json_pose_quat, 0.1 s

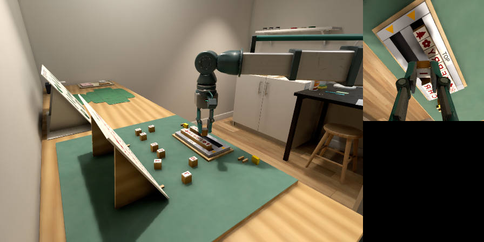R 485 -523 85, 0 0 -100, 89 -45 0, 21. Base. Camera 899 -44 370, -51 -77 -38, -83 55 -1
{"arm": {"position": [0.485, -0.523, 0.085], "rotation": [0.001, -0.850, -0.526, 0.000], "gripper": 0.021}, "base": [0.000, 0.000, 0.000]}

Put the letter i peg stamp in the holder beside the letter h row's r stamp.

{"arm": {"position": [0.463, -0.554, 0.075], "rotation": [0.001, -0.725, -0.688, 0.000], "gripper": 0.012}}
